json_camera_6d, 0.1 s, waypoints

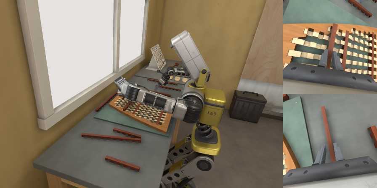R 133 -51 1599, -54 67 51, 36 -37 86, 25. L -80 42 1352, 30 58 75, 93 -2 -35, 15. Base. Camera 670, 8 -90 -42
{"right": {"position": [0.133, -0.051, 1.599], "rotation": [-0.764, -0.643, 0.046, 0.359, -0.366, 0.859], "gripper": 0.025}, "left": {"position": [-0.080, 0.042, 1.352], "rotation": [0.190, -0.812, 0.552, 0.935, -0.021, -0.354], "gripper": 0.015}, "base": [0.000, 0.000, 0.000]}

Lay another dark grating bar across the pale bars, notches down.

{"right": {"position": [0.133, -0.047, 1.601], "rotation": [-0.764, -0.643, 0.045, 0.359, -0.366, 0.859], "gripper": 0.025}, "left": {"position": [-0.081, 0.045, 1.353], "rotation": [0.190, -0.797, 0.573, 0.938, -0.025, -0.346], "gripper": 0.000}, "base": [-0.001, 0.000, 0.000]}
